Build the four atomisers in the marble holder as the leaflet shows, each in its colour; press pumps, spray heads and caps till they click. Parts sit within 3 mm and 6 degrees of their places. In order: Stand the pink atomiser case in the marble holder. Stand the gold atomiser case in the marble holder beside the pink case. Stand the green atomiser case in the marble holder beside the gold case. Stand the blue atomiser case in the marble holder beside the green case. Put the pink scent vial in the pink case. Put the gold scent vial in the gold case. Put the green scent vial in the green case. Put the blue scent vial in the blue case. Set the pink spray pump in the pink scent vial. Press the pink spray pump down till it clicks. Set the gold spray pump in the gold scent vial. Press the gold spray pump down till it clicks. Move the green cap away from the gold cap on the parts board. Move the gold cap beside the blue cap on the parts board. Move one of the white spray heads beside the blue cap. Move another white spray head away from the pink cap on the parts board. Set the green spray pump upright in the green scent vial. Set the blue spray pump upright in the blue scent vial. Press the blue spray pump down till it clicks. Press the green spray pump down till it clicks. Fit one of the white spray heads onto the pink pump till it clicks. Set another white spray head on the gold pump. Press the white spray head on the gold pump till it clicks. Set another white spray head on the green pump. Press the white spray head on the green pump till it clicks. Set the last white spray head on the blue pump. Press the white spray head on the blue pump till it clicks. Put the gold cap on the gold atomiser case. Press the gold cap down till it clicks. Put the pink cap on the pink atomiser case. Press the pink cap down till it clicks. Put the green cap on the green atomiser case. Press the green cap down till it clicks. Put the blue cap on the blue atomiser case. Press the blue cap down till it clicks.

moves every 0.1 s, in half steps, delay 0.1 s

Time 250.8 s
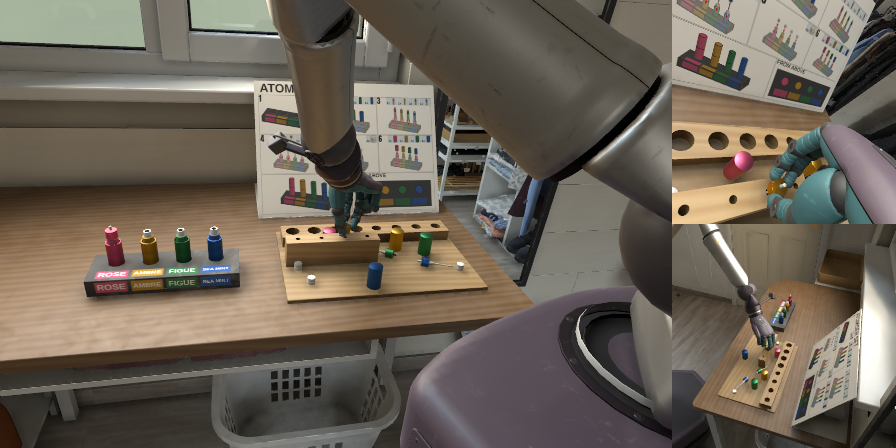C528 R512595430503600506544494590011t515532624i524558625m506559625r490540563l479539556e498482337

R450398489500480500500t501509497i499494498m500496498r500500497l500500498
R417416481500470500500t501509498r500500497l500500498
R390440476500462500500l500501498
R380456474500458500500e523468477
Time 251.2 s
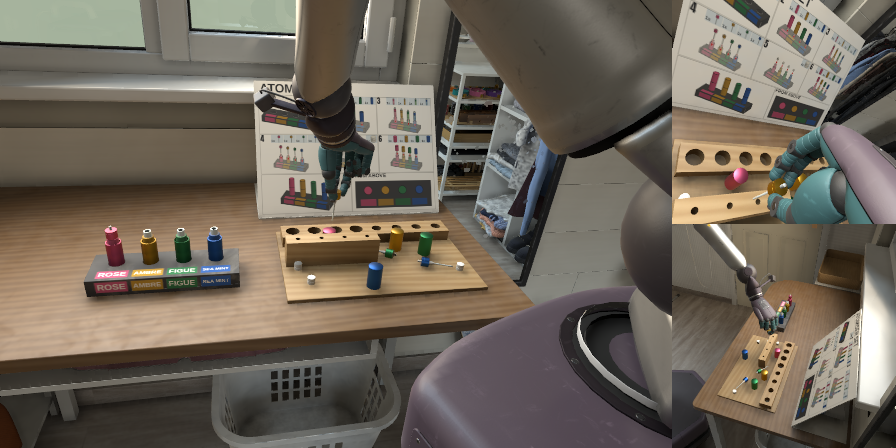C528 R502578428502600506531494595010t514532624i524557625m507558624r490540559l479539554e504471329

R377468473500454500500r500501498l500501498e518478488
R377476473500454500500
R377482473499454502500
R377486473499454502500r499501499l500501499
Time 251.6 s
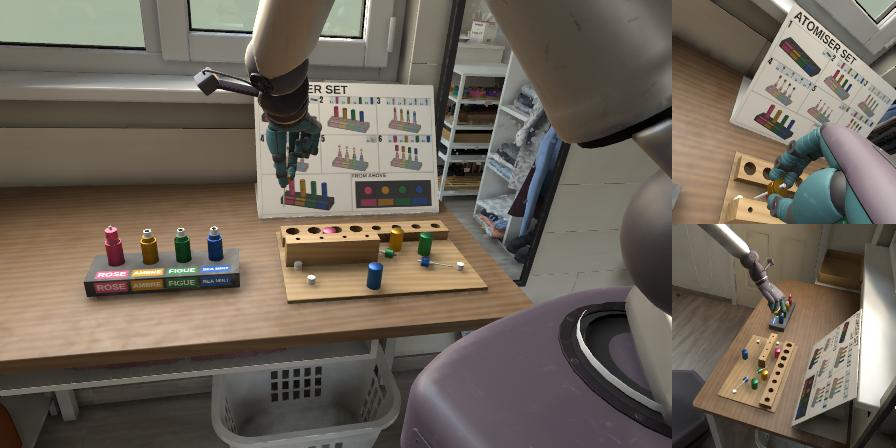C528 R479572423501600507503493600010t514532624i524557625m507558624r490541557l478541551e507468328

R377492473499454502500
R375496472500454500500
R375502472500456500500t502510497m499496499r500502499
R373508471499456502500
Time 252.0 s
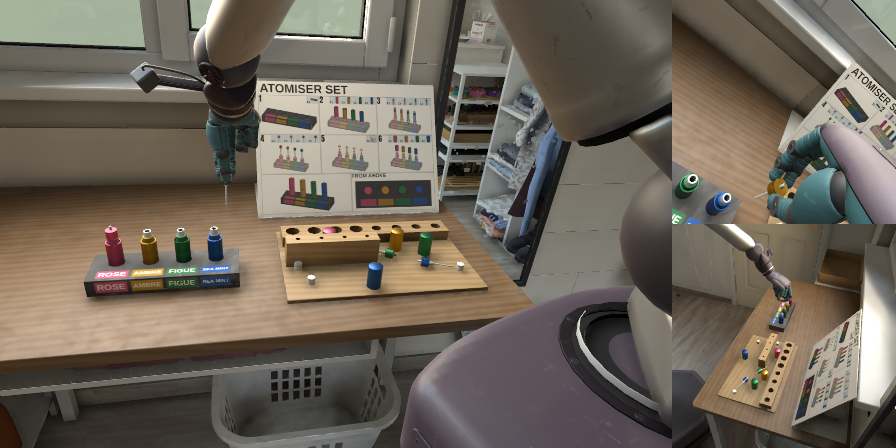C528 R456571418499600506475494597010t514532624i524557625m507558624r490542556l478542551e507469331

R379518473499460502500
R389526475501464503500t502510497m500496498
R421536481501474503500t502512497i498493498m500495498
R455538487499484502500t502513496m500494497
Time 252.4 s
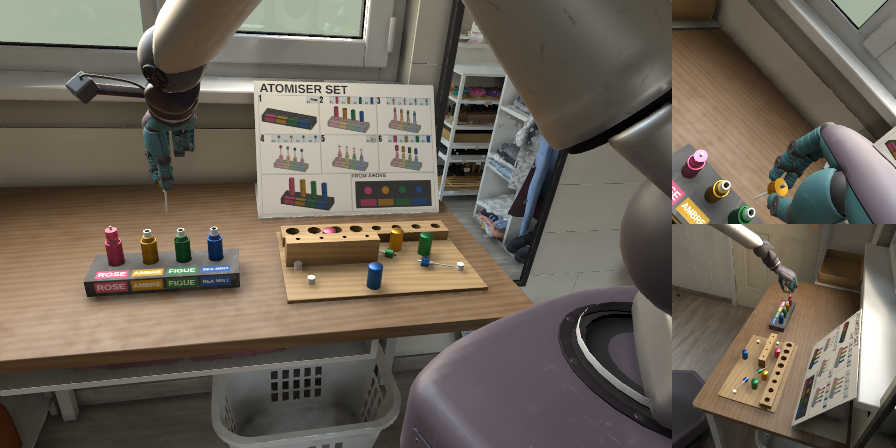C528 R434575413498600506452494588010t515533624i524558625m506558625r490543556l478542551e503476337

R485526495t501513496i498492497
Rt501508498i499494498m500497499
R501502498
hold
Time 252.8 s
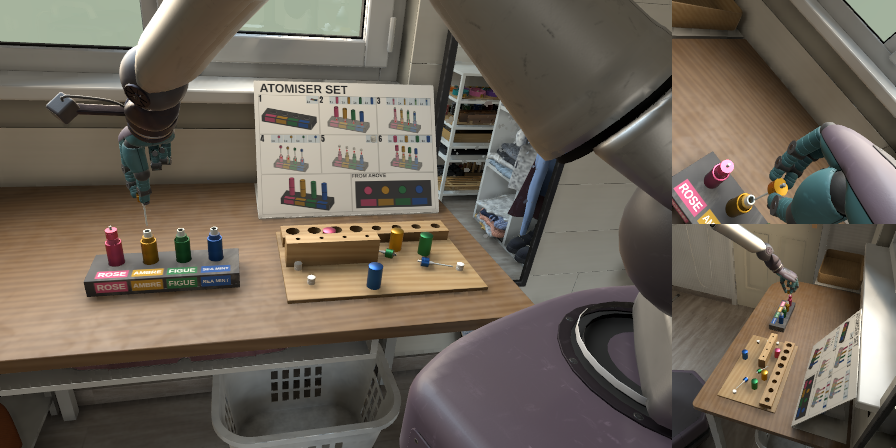C528 R430579413497600505448494585010t515533624i524558625m506558625r490543556l478542551e502478339

R503500499
R504500500502500501500
R503502499503500499500
R501508498505500498500
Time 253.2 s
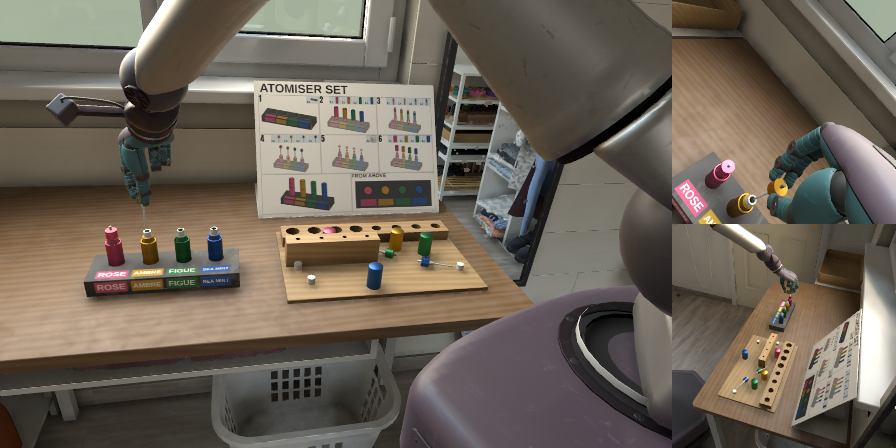C528 R430580413497600506448494585010t515532624i524558625m506558625r490543556l478542551e501479338

R501512498
R501518498
R503522499
R504526502
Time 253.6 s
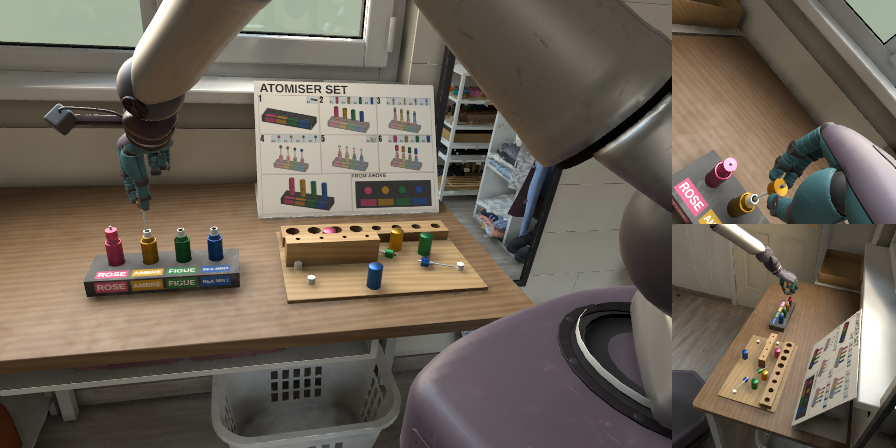C528 R429583412498600507448493585010t515532624i524558625m506558625r490543556l478542551e499481337

R503530499
R503532499
R503534499
R503532499
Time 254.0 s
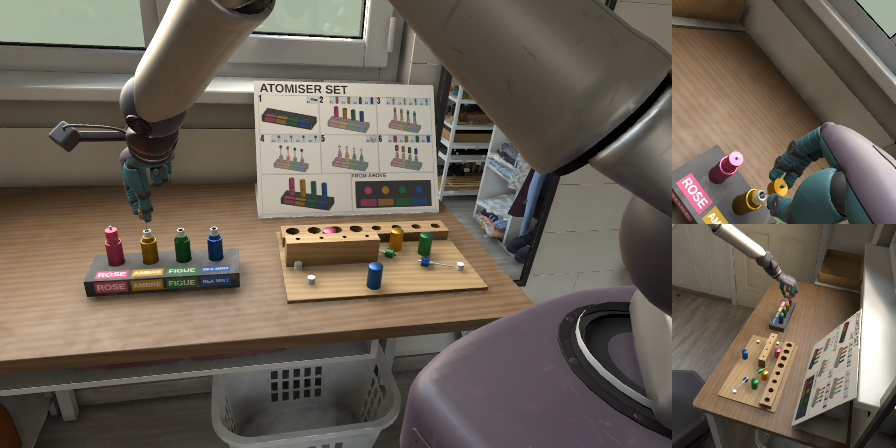C528 R430589412498600507448493585010t515532624i524558625m506558625r490543556l478542551e496485337

R503526499
R503522499
R503516499
R503514499
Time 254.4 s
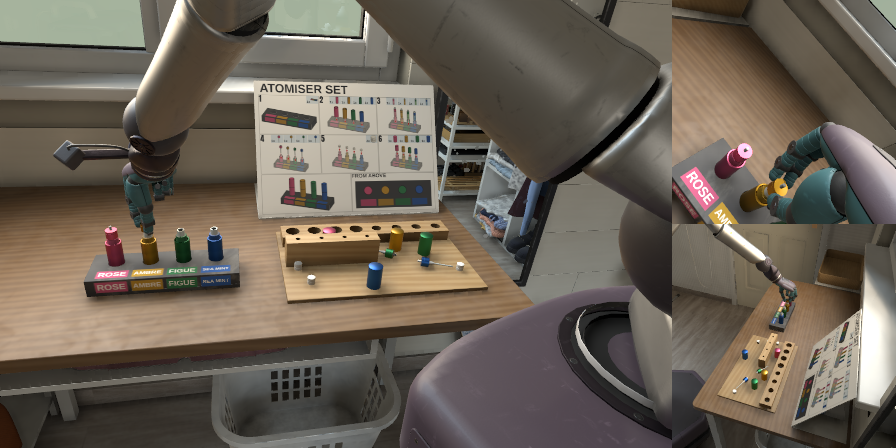C528 R430594413498600508448492585010t515532624i524558625m506558625r490543556l478542551e494488337

hold
hold
hold
Rt500507498i499496498
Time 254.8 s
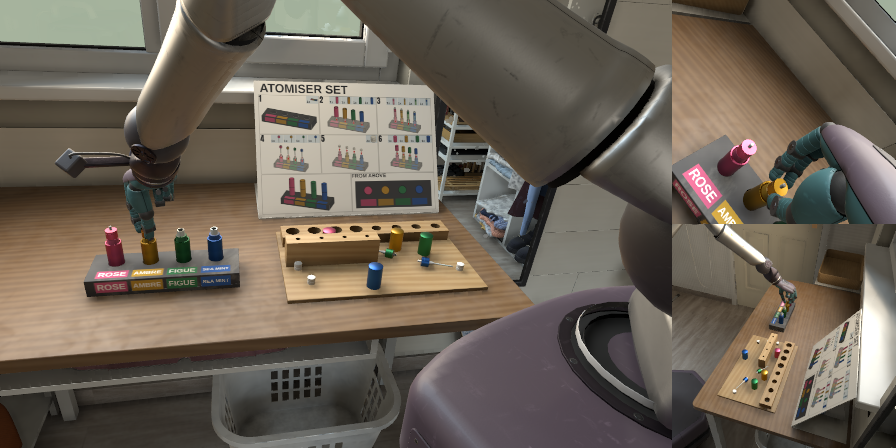C528 R430595412498600508448493585010t515532624i524558625m506558625r490543556l478542551e494488337

R502496501t500502500i500499500m500499500
Rt500499500i500501500m500501500
R503492499t500497500i500503500m500503500
R503480499t500495500i500505500m500505500
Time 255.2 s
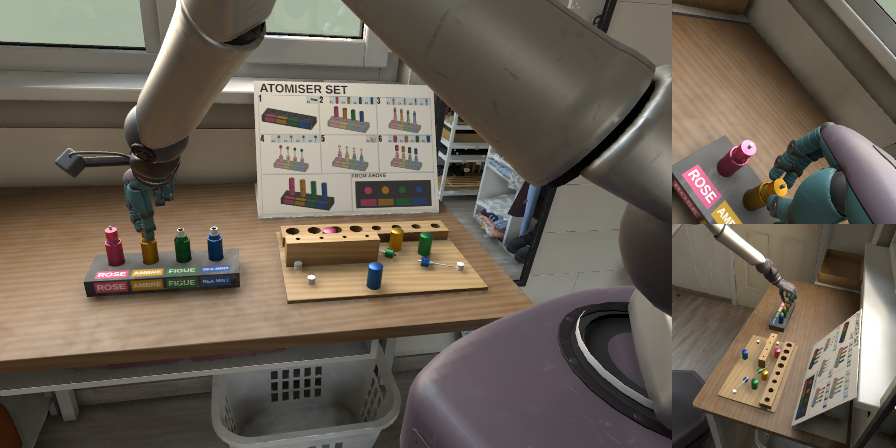C528 R430595413498600508448493585013t514531625i524559626m506559625r490543556l478542551e494488337

R503470497t501492500i500510500m500509500r500498504l500499504
R509474489t501496500i500508500m500507500l500499503
R518486479r500498507l501498506
R520494474t500501500i499501500r500500504l500500503
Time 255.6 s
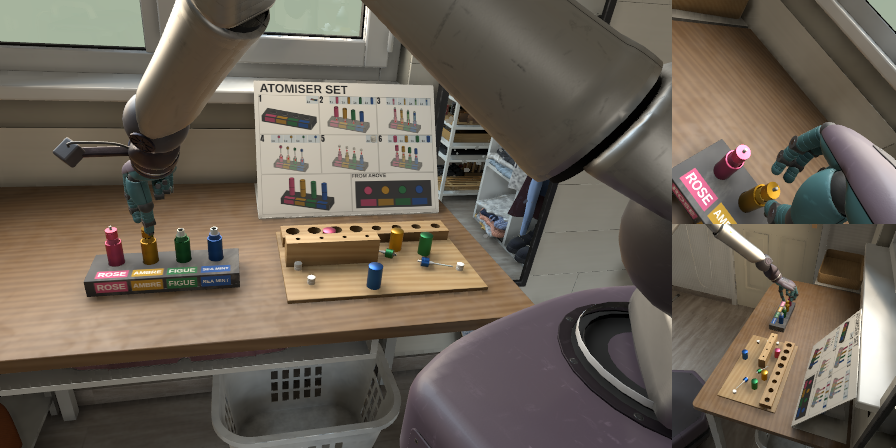C528 R430591412498600508448492585028t515525625i524568625m506567625r490541559l478541554e495485335

R519498476r500500504l500500503
R513502484r500500502l500500502
R508510491r500500502
R504518495r500500502
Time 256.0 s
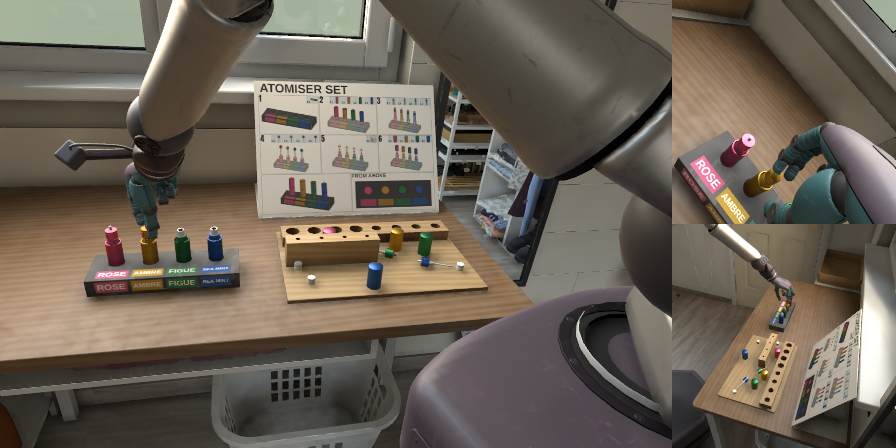C528 R433591408498600508448492585027t515526625i523568625m506568625r490541564l478540558e495483332

R504522495l501500501
R506524496r500499501
R508530497
R508530497m500501501l500499501
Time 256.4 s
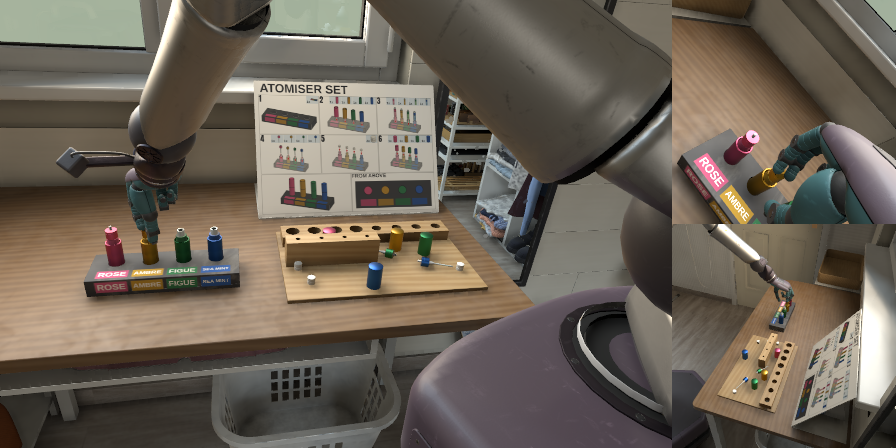C528 R433593407496600508448491585026t515526625i523567625m506567625r490541566l479540559e493485331

Ri501502501
hold
Rm500502502
Ri501503502
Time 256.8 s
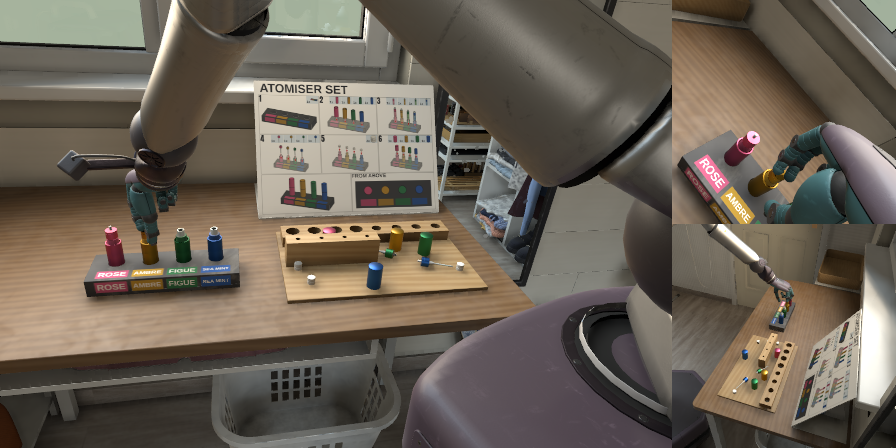C528 R432593408495599509448490585025t515526625i523566624m506566624r490540566l478539560e493485330

R509524495t500495500i501509502m500508502
R509506495i501511502m500510502
R514484497i501512502m500510502
R534456506495502496500i501509501m500507502
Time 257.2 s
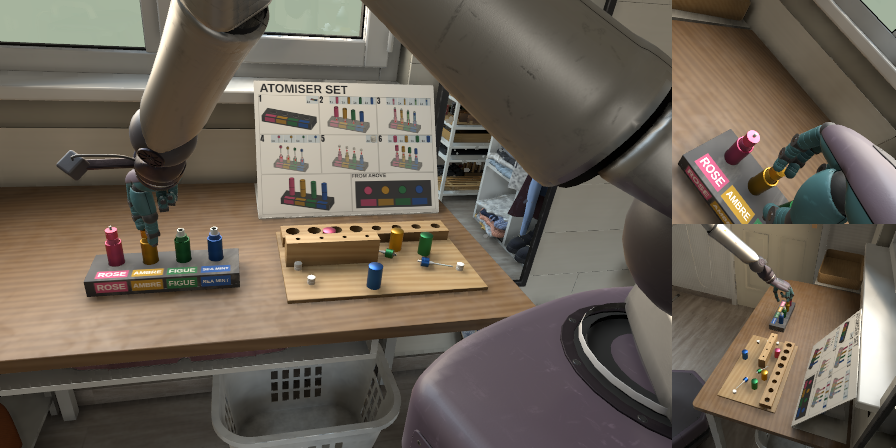C528 R433593407497600508448491585038t515521625i524573626m506574626r490540566l478539560e494484330

R558434517496504498500m500504501
R590434524498506499500i499497499m500498499
R611454526500506500500i499495499m500496499
R622474531498508499500i499495499m500496499
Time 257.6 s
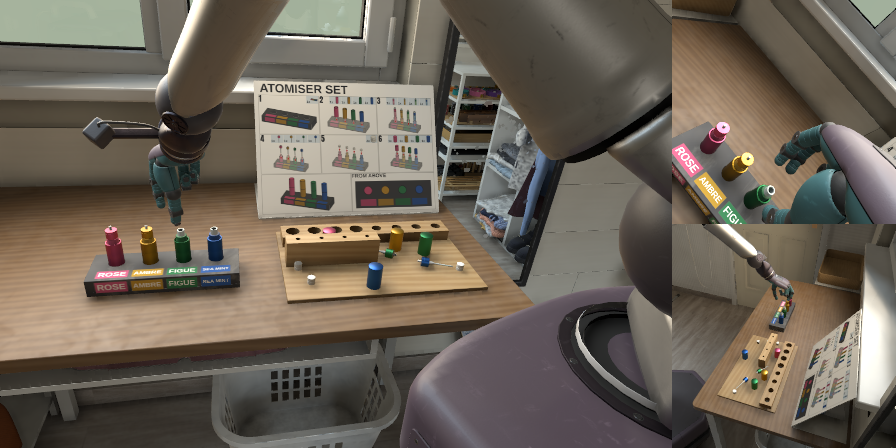C528 R447582411498600507451492587040t515521625i524575626m506575626r490540566l478539560e504473333

R627486533498508499500
R627492534497510501500
R628496532498510499500
R627500534498510499500
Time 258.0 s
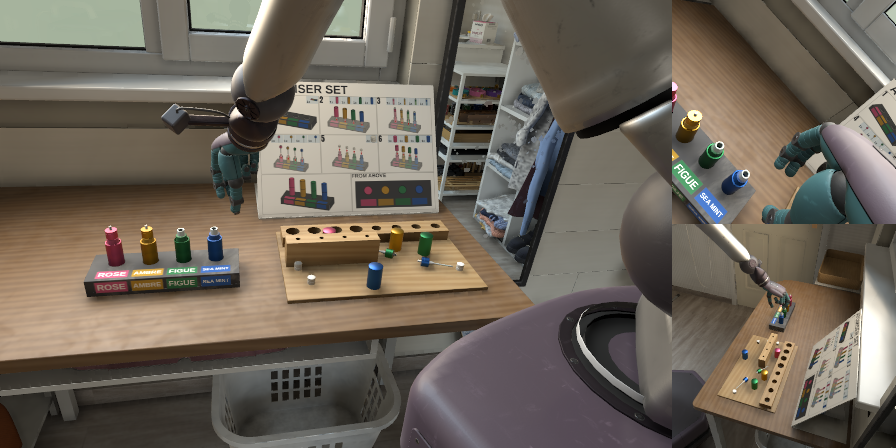C528 R469581417498600506456493589038t515520625i523573625m506574626r490540566l478539560e514466338

R627502534500510500500m500499500
R627506534499510502500
R628508532497510501500
R627510534498510499500
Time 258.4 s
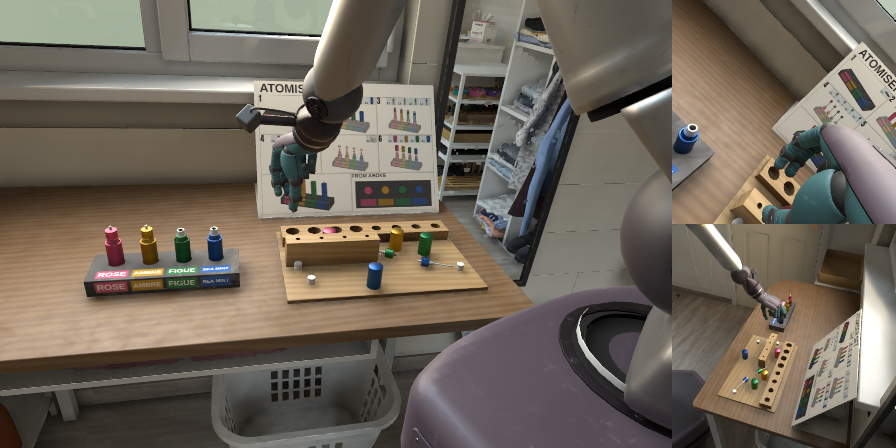C528 R492582423498600506461494592037t515520625i523573625m506573626r490540566l478539560e525462345

R627512534498510499500e558494543
R625514533500510500500e558498543
R625516533499510502500e565500546
R627516534499510502500
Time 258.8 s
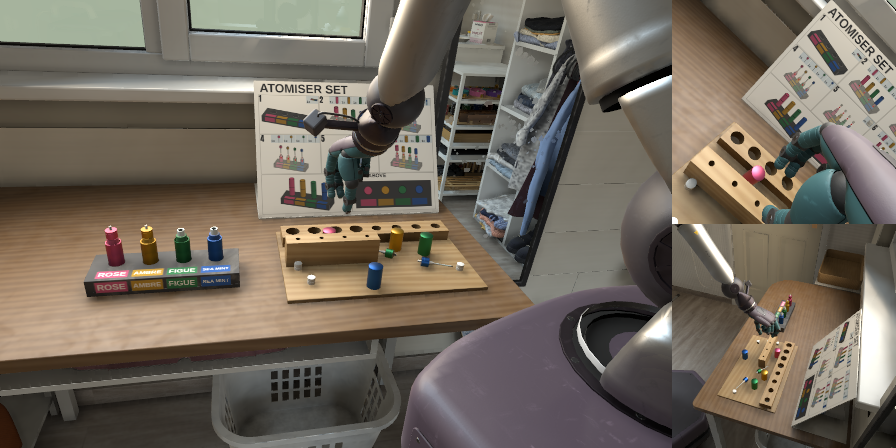C528 R515584429499600505467494594037t515521625i523573625m506573626r490540566l478539560e536462353

R625520533498510499500
R625524533498510499500
R622528531500508500500
R618534530500508500500
